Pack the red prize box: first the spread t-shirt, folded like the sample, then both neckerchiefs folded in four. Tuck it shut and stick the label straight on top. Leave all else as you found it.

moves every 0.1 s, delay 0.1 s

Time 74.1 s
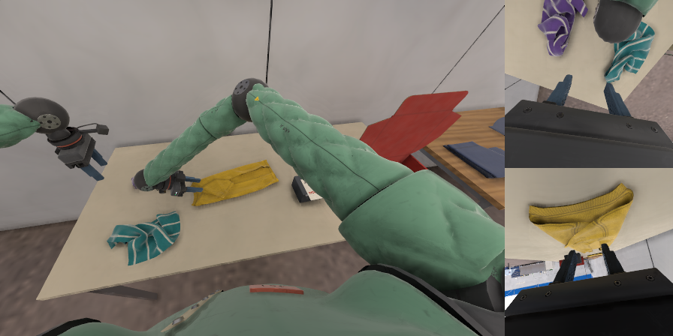C549 R441665365576558529464500593046e503560364 L370615345500600501536501407060e307543236 E491549

R501512500
R501514500
R501514500
R501513500
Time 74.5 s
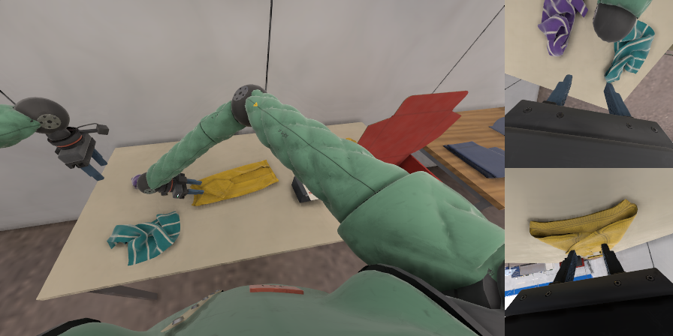C549 R441670365576558529464500593046e502564363 L370615345500600501536501407060e307543237 E491549

R502512500
R502509500
R501506500e490507494
Re491505495
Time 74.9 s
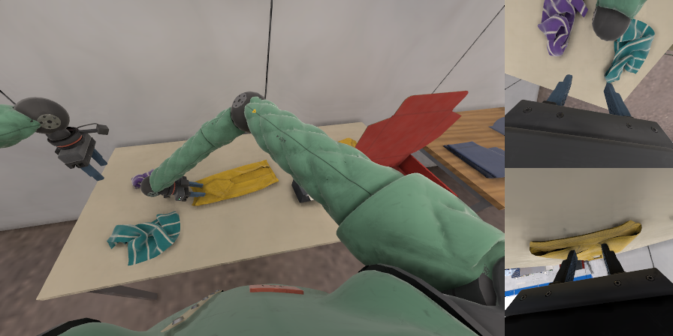C549 R441676366576558529464500593046e501568363 L370615345500600501536501407060e307543236 E491549

hold
hold
hold
R502500500500500500494
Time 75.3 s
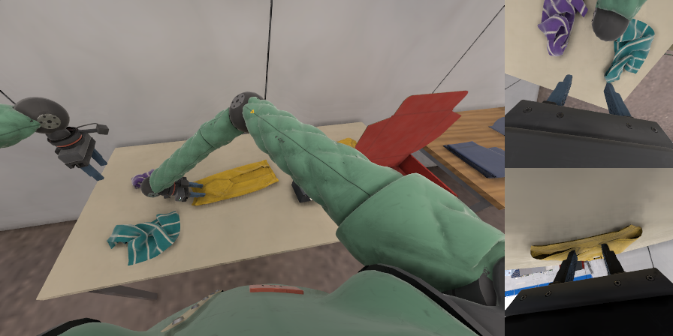C549 R441677366576558529464500593046e500568362 L370615345500600501536501407060e307543237 E491549

hold
hold
R502500499500500501494
hold
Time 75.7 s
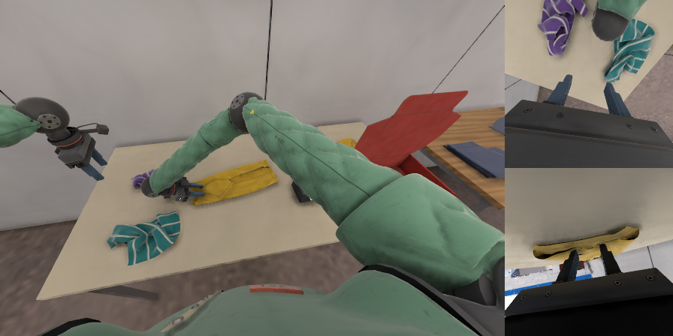C549 R441677366576558529464500593034e500568362 L370615345500600501536501407060e307543237 E491549

R501500500500500500494
hold
R502500499500500501494
hold
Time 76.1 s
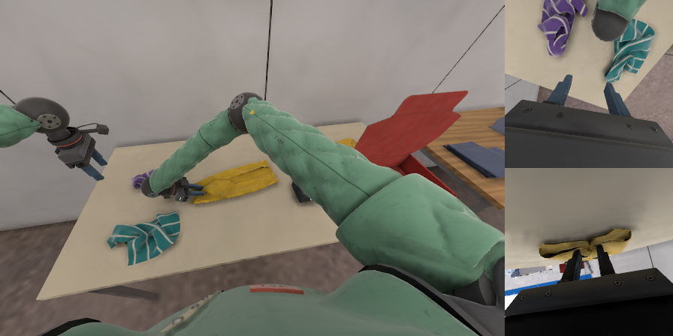C549 R441677366576558530464500593028e500568362 L370615345500600501536501407060e307543237 E491549

R502500500500500500494
hold
R502500499500500501494
hold
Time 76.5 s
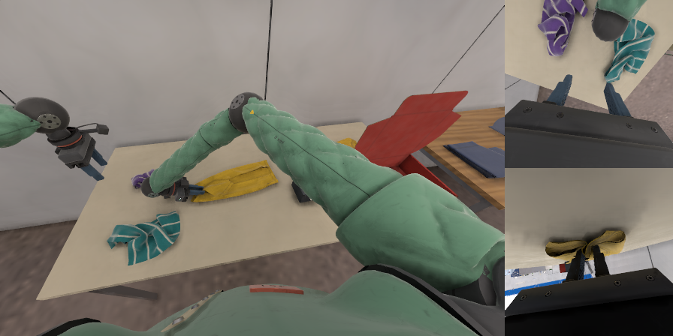C549 R441677366576558530464500593011e500568362 L370615345500600501536501407060e307543237 E491549

R502500500500500501497
R501500500500500500500
R501500499500500500497
hold
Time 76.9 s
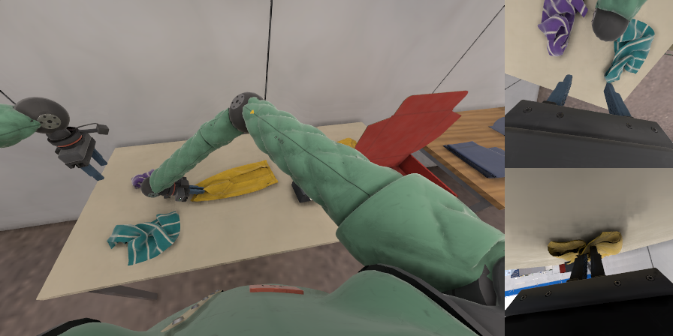C549 R441677366576558530464500593005e500568362 L370615345500600501536501407060e307543237 E491549

R502500499
hold
R502500499500500501497
R502500499500500501504
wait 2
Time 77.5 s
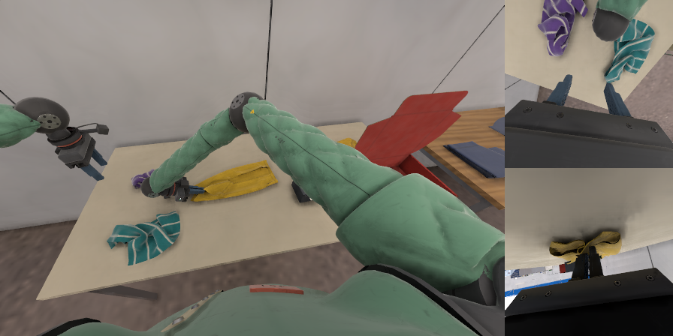C549 R441677366576558530463500593005e500568362 L370615345500600501536501407060e307543237 E491549

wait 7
R502497499499500502500 L504499500
R502493499498500504500 L508500501e502495512
R503489500498500507500 L513501503e502491515
R503485501497500508500 L516501503e503494518
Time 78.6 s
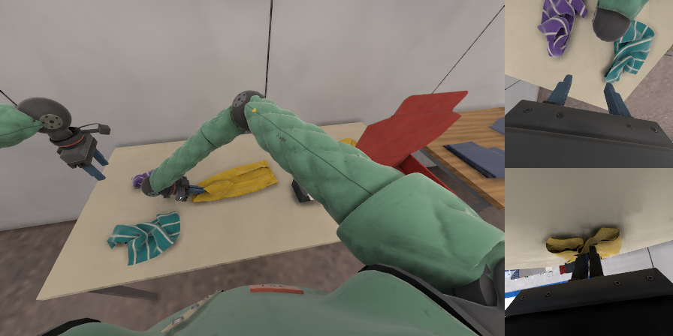C549 R441676366574560529463500593005e502567363 L372616346500600501537500407060e307542238 E491549

R505482501496500510500 L519503504
R507479501495500512500 L521504505
R509479502495500512500 L521504505
R510480502495501511500 L521504505
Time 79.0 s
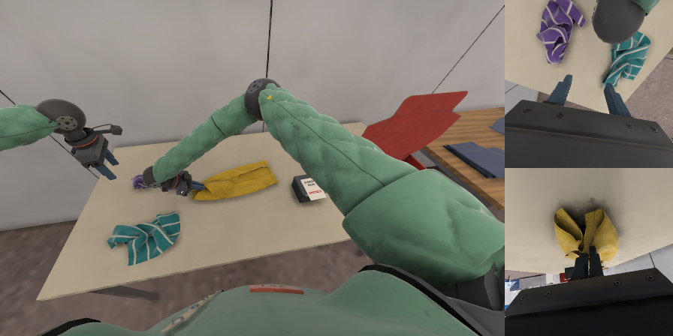C549 R443669366564573526463500593005e514560369 L379618348500600501537501407060e308540245 E491549

R511480503495501511500 L520504505
R513480504495500512500 L521504505e507492526
R515481504496500512500e537490509 L521504505e508493527
R517481505496500512500 L522503505
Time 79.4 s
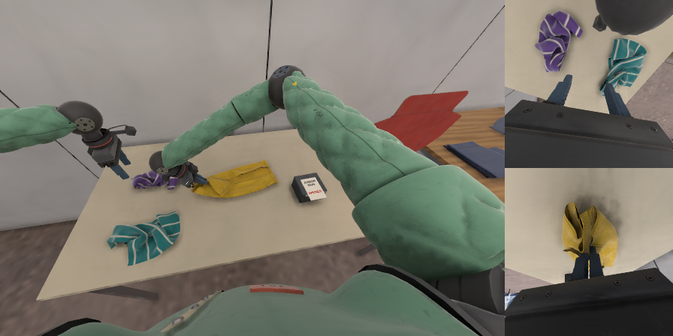C549 R446662368552583520464500593005e530554374 L386620350500600501537501407060e310537254 E491549

R518483505495500512500 L521503505
R519484506495500512500 L521504505
R520485507495500512500 L522505505
R521486507495500512500 L522505505
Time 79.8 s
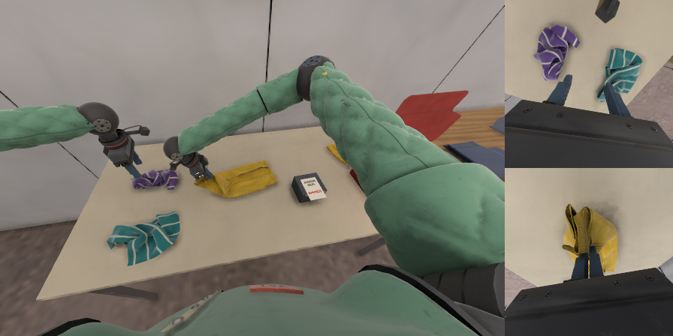C549 R454653370534593514463500593005e550550377 L396622353500600501537501407060e312535263 E491549

R522488507495500512500e546502500 L521504505e510495526
R523488508495500512500 L521504505
R524490508495500512500 L521503505
R524491508496500512500 L521504505
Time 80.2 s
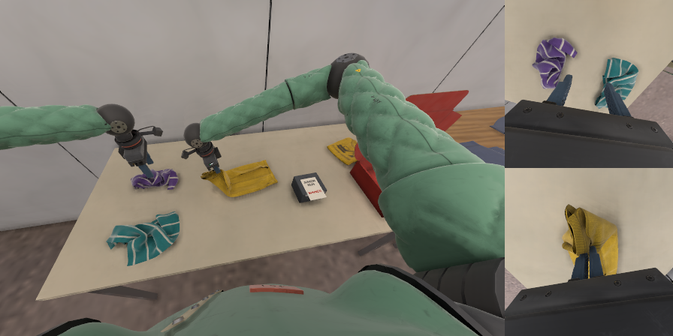C549 R462649373518598507463500593005e573549377 L404624355500600501537501407060e316533273 E491549

R525493508496500512500 L521504505
R525495508495500512500 L521504505
R525496508495500512500e546514488 L522505505
R524497508495500512500e542513487 L521504505
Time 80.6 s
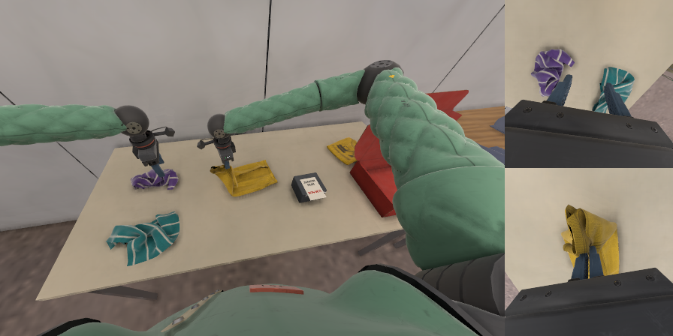C549 R473645378498600500463500593005e595553373 L413627358500600501536501407060e320533282 E491549

R524499508495500512500e539513486 L521503506
R525501508495500512500e540517484 L521504506500500500500e515499527
R523502507496500512500 L521504505e515500526
R523503507496501512500 L521504505e515501525
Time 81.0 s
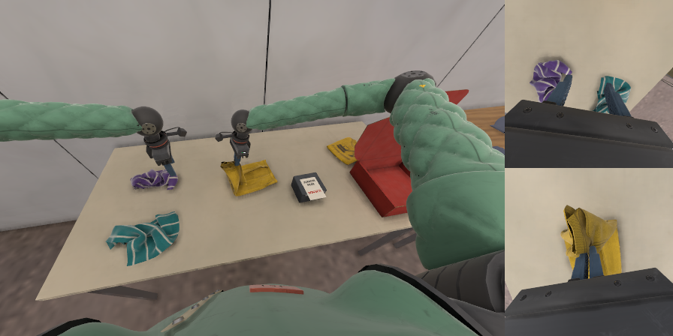C549 R483645382480598492463500593005e614557366 L422630361500600500536500407060e324532292 E491549

R523506507495500512500 L521505505e516503525
R521506507495500512500 L521504505e517503525
R519508507496500512500 L521504505
R519510506496500512500 L520504505
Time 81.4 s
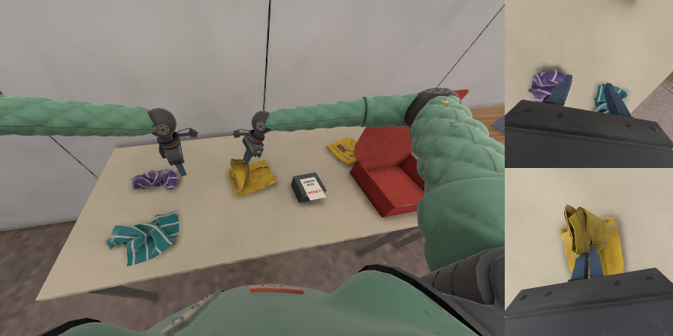C549 R492648385463592486463500593005e629565357 L430632363500600500536500407060e330532301 E491549

R518510506495500512500 L520504505
R516511505495500512500 L520504505
R514513504495500512500 L521505505
R513514504496501512500 L521505505e519504523
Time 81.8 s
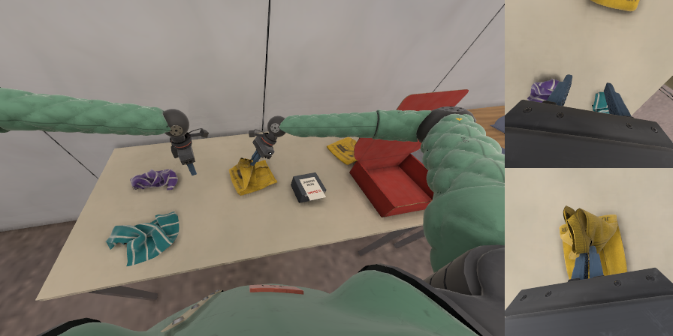C549 R500653388447582479463500593005e640574348 L439635366500600500537500407060e336533309 E491549

R512515503496501512500 L520504506e518502521
R509515502495500512500 L520504505e519504521
R507516502495500512500 L520504504
R505516502496500512500 L519504505
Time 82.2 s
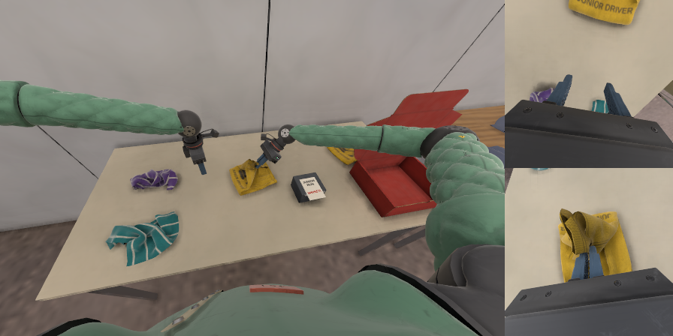C549 R505660390433570474464500593005e645585341 L448637369500600500536500407060e343534317 E491549

R503516500496500511500e496527493 L517504505
R502514499496500509500 L514503504
R500510499498500507500 L510502502
R499506498499500505500 L507501501
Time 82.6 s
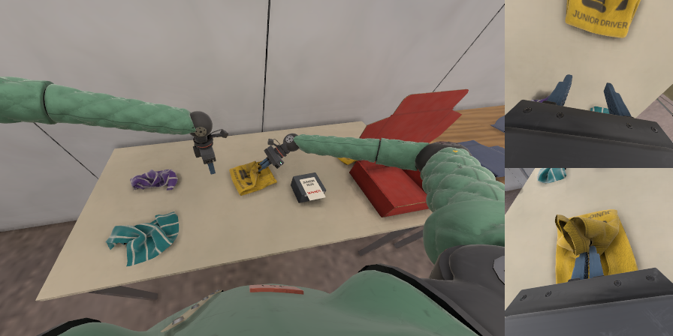C549 R506667391424558470463500593005e646595336 L455639371500600500536500407060e349535323 E491549

R499502499
hold
hold
hold
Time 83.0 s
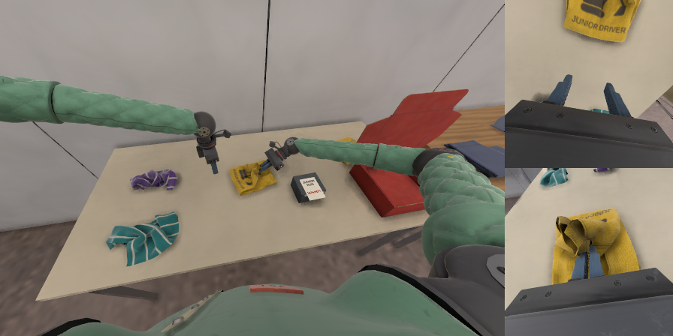C549 R507670391421552469463499593005e645599335 L458640372500600500536500407060e351536325 E491549

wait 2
R498499499 L498499499
hold
L498499498
hold
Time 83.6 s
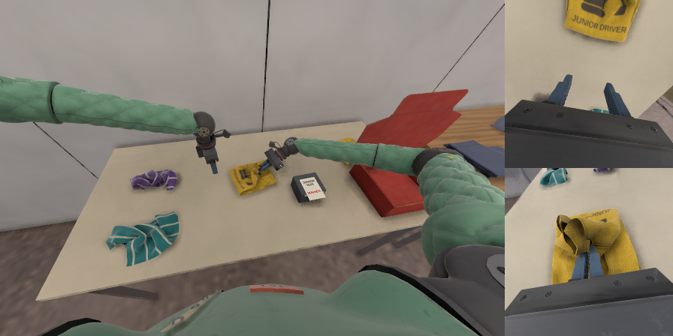C549 R506670391421552469463499593005e645599335 L458640372500600500536500407060e350536325 E491549

hold
hold
R502499499499500501500
R506499500
R508499501499500502500
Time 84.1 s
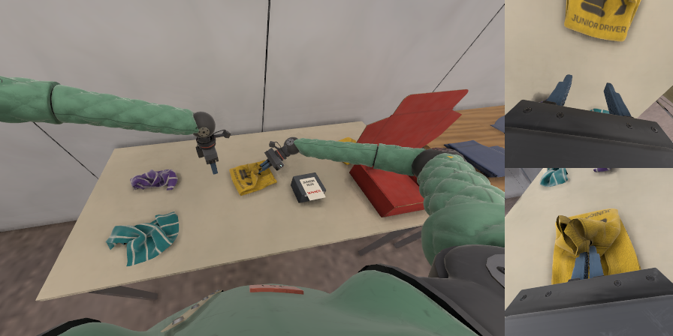C549 R507670391420552469463500593005e645599335 L458640372500600500536500407060e350536325 E491549

R507499502
R504500500500500501500
R500499499 L499499499
hold
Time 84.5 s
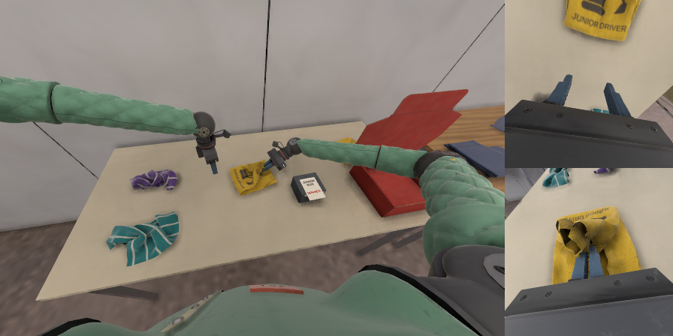C549 R510670392419550468463500593005e647600333 L458640372500600500536500407060e350536325 E491549

hold
hold
R502499499500500500540
R504499500500500500540
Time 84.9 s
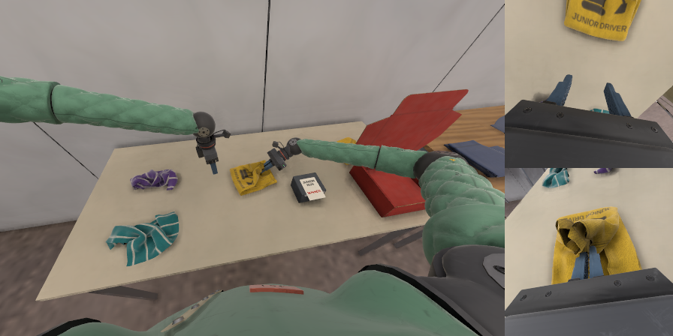C549 R510670392419550468463500593005e647600333 L458640372500600500536500407060e350536325 E491549

R506498502500500500540
R507498502500500500530
R508498502e498500502
R508498503e497500503
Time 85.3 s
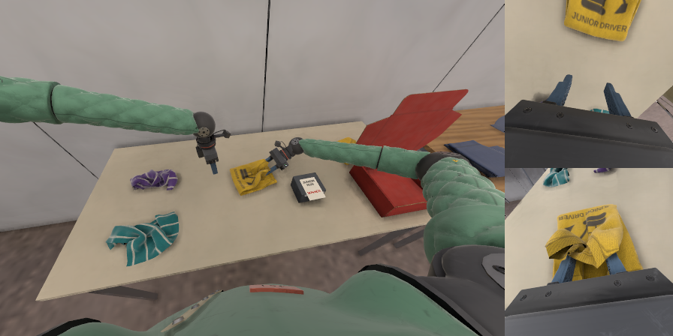C549 R513671393419550468463500593050e648600332 L457640372500600500536500407060e350536325 E491549

R508498503e497501502
R508500502e497502502
R509499503
R509499503
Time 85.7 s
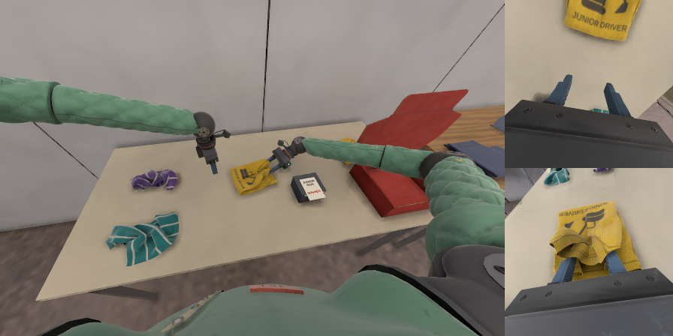C549 R517671394419549468463500593050e649599331 L457640372500600500536500407060e350536325 E491549

R507498502
R504498500
R506498501500500499500
R510498503501500497500
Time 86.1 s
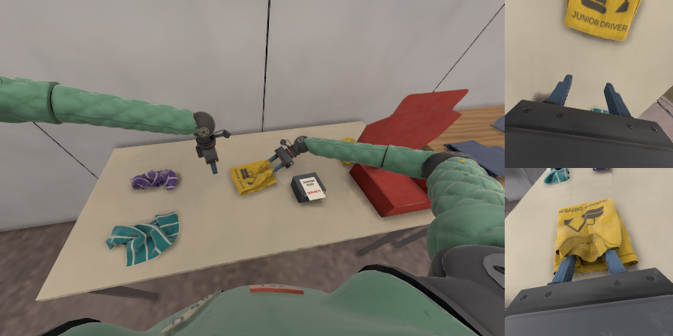C549 R520671396419550468463500593050e650598330 L457640372500600500536500407060e350536325 E491549

R515495506503500495500
R517492506504500492500
R514487505504500488500e502478508
R509485503505500486500e500474511
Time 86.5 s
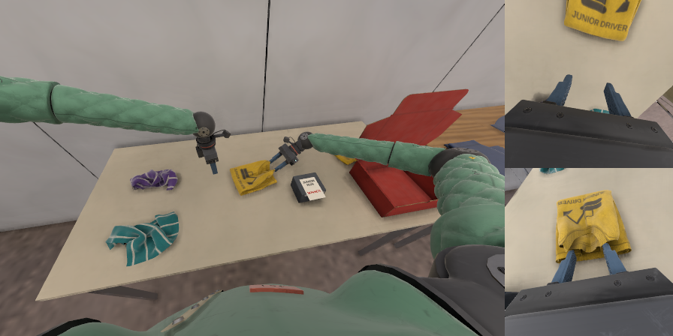C549 R527669398424558471463500593050e653594330 L457640372500600500536500407060e350536325 E491549

R506484502506500485500
R504485501506500485500
R500487499506500485500
R496489497506500485500
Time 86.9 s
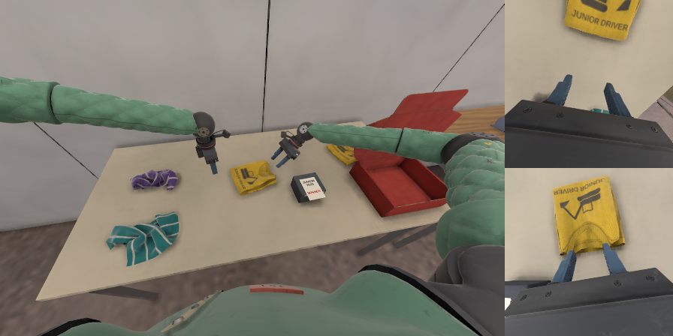C549 R529663399439576477464500593050e654583333 L457640372500600500536500407060e350536325 E491549

R493491496506500485500
R491491496506500485500e482484521
R490492495506500485500e480484522
R490492495506500485500e480486521
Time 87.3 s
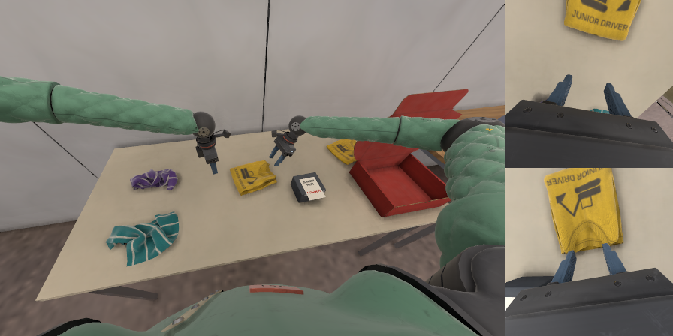C549 R526659398458589484464500593050e651574338 L457640372500600500536500407060e350536325 E491549

R492492495505500485500
R491491495505500485500
R492491496505500486500
R493492496505500488500
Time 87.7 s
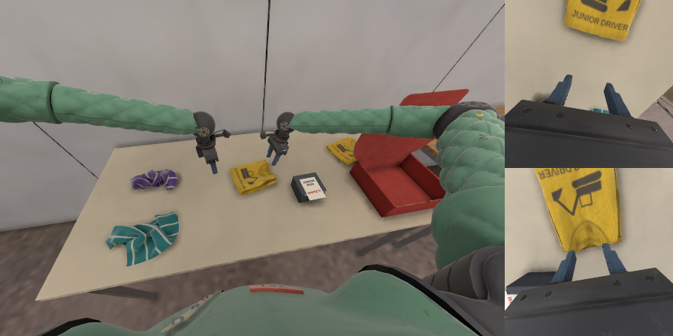C549 R523656396479597492464500593050e644567345 L458640372500600500536500407060e350536325 E491549

R495493497504500491500
R496495497502499494500
R498497498501499497500
hold
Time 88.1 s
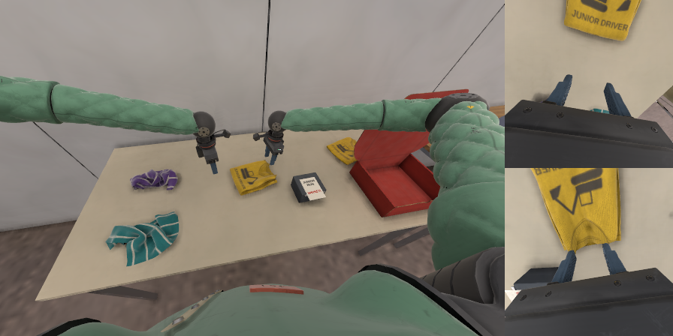C549 R521654396490599496463500593050e639564350 L458640372500600500536500407060e351536325 E491549

hold
hold
R498501499500500499522 L505505501500500500512e510504509
R497505498 L512512503
R496509498501500498500 L519521506
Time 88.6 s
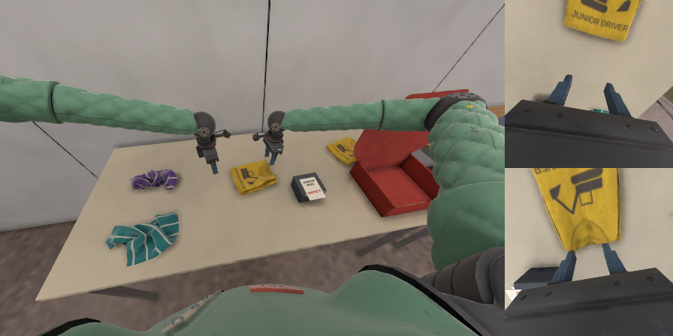C549 R521655396491600496463500593050e638564351 L459641372500600500536500407060e352536326 E491549

R495512498502500497500e486505509 L525528509
R494513498502500497500e484505510 L528531510
R494513498501500497500e484505510 L529531509
R494512497501500497500e485507509 L528530509
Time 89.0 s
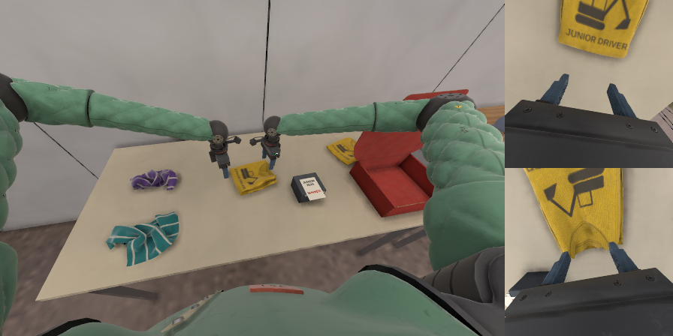C549 R519660395494600498463500593072e634565353 L467651376500600500536500407072e362543335 E491549

R494511497502500497500 L528529509
R495509497501500497500 L521522506
R497507498501500498500 L515516504
R498505499 L507509502
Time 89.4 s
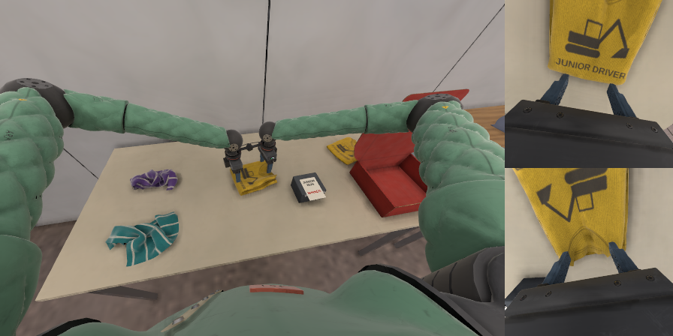C549 R517666394499600500463500593072e630567356 L480665380500600500536500407072e374552342 E491549

R499505498 L502506499
R499507498 L500508499e506507503
R499510499 L500511499
R499512500 L500511500
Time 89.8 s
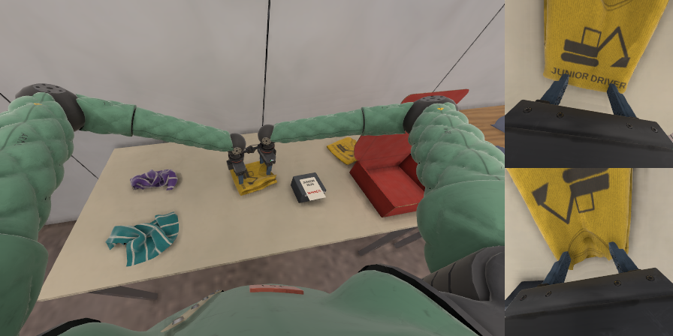C549 R516669394500600500463500593072e629569356 L483670381500600500536500407072e377555344 E491549

R499512499 L500512499
R499512499 L500512499
R499511499 L501511499
R500509499 L500509499
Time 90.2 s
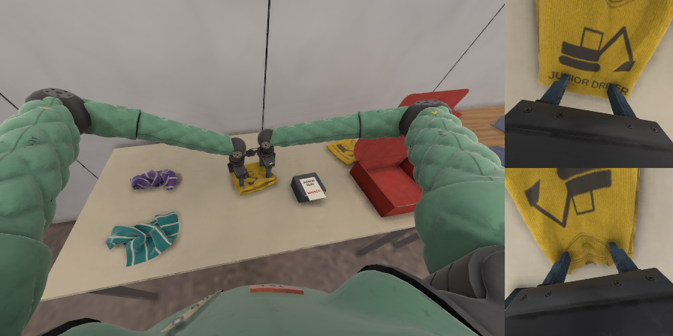C549 R516674394499600500463500593072e627572356 L483675381500600500536500407072e378559344 E491549

R500505499 L500507499
R500503499
hold
hold
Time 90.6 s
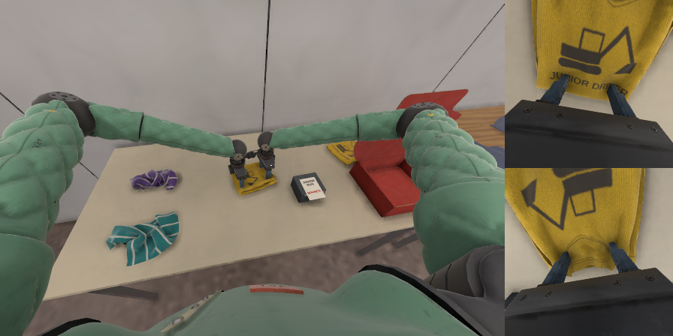C549 R516678395499600500463500593072e627574357 L483678382500600501536501407072e379561345 E491549

hold
R500502499500500500494 L499504499500500500494
hold
hold
R500502499501500499494 L499504498500500500494
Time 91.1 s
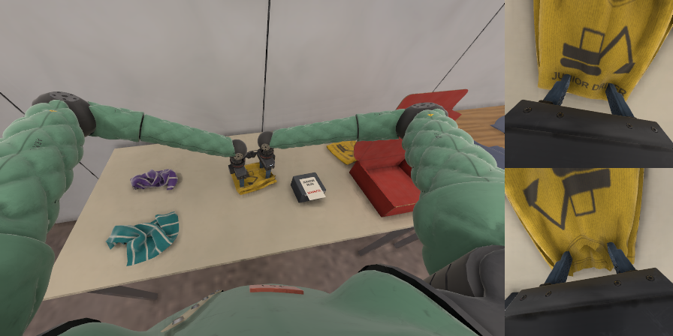C549 R516678395499600500463500593066e627574357 L483678382500600501536501407067e380561345 E491549

hold
R499502499500500500494 L499504498500500500494
hold
R500502499500500500494 L498504498499500500494
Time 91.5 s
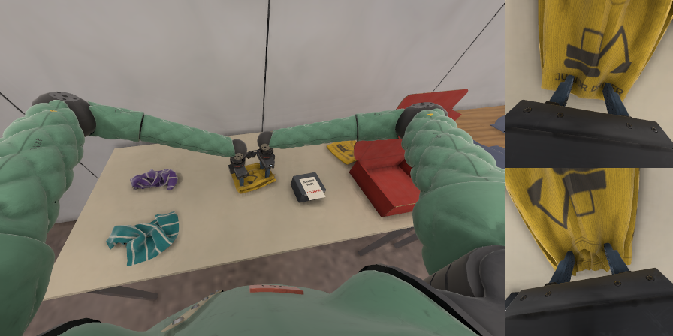C549 R516678395500600500463500593055e627574357 L484678382500600501536501407055e380560345 E491549

hold
R500502498501500500494 L498504498500500500494
hold
R500502499500500500494 L499504498500500500494
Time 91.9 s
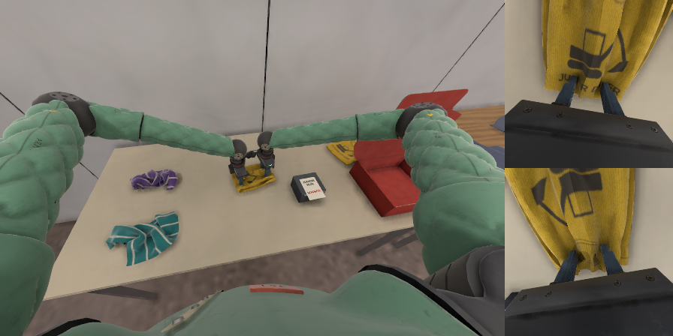C549 R516678395499600500463500593044e627574357 L483678382500600501536501407044e379561345 E491549

hold
R500502499500500499494 L498504498499500500494
hold
R500502499501500500494 L498504498500500500494
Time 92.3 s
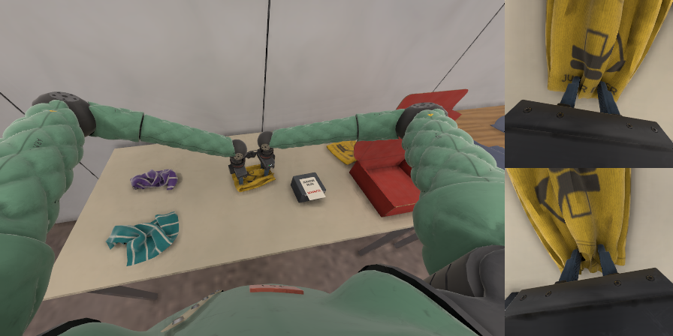C549 R516677395500600500463500593033e627574357 L483678382500600500536501407034e379561345 E491549

hold
R500502498500501500494 L499504498500500500494
hold
R500502498500500499494 L498504498499500500494
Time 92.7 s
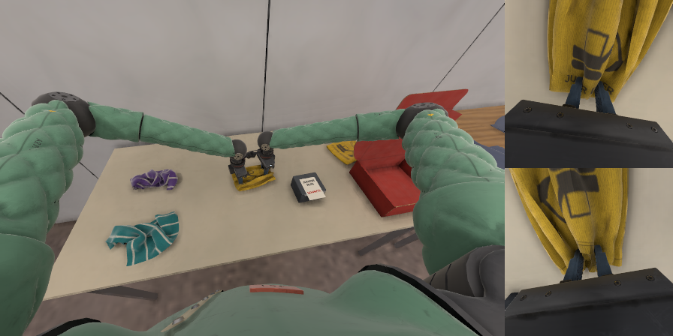C549 R516677395499600500464499593022e627574357 L483678382500600501536501407024e379561345 E491549

hold
R500502498500500500494 L498504499500500500494
hold
R500502498500500500495 L499504498500500500494
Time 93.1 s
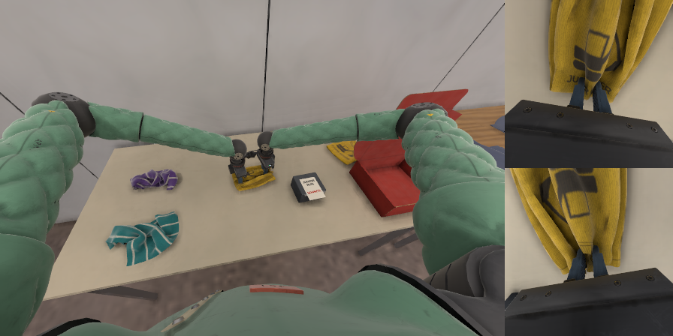C549 R516677395500600500464500593014e627574357 L483678382500600500536500407016e379561345 E491549

Re494501503
hold
L498504498
R501502499499500499497 L498504498500500500496
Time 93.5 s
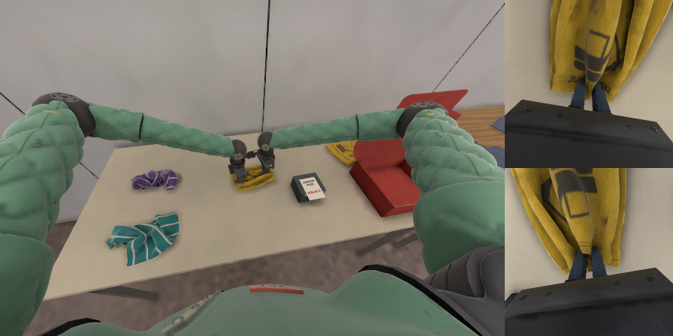C549 R516678395499600501464499593011e627573357 L483678382500600501536501407013e379561345 E491549

R501502499500500499497 L499504498500500500504
R500502499500500499497
R500502498500500500497
R500502498500500500497 L498503498
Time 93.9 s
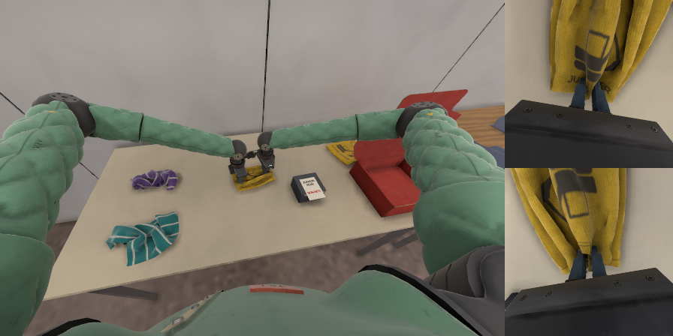C549 R516678395499600500464499593011e626573357 L484678382500600501536501407012e379561345 E491549

R501502499500500499497
R501502499500500499497
hold
R500502498500500500497
R500502498500500500497
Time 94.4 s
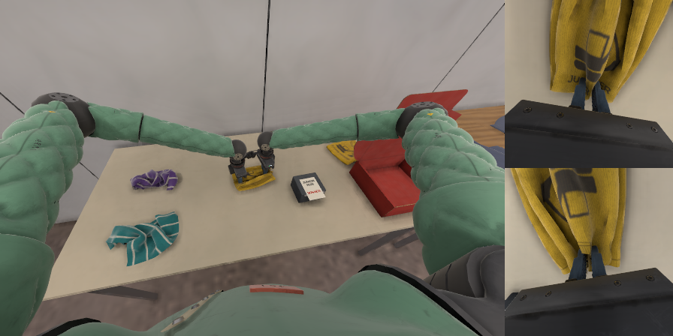C549 R516678395499600500463500593011e627573357 L483678382500600501536501407012e379561345 E491549

R501502499500500499497
hold
hold
hold
hold
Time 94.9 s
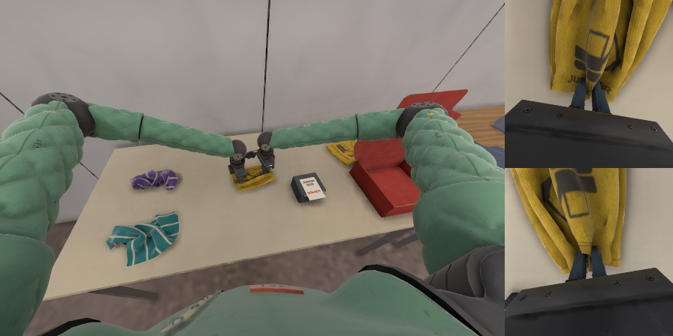C549 R516678395500600500463500593010e627573357 L483678382500600501536501407012e379561345 E491549

R500499498 L499500498
R500496498 L499497498
R500492499500500500497 L498493498499499500504
R500487499 L498488498e501495501
R500485498500500500497 L499486498500500500500
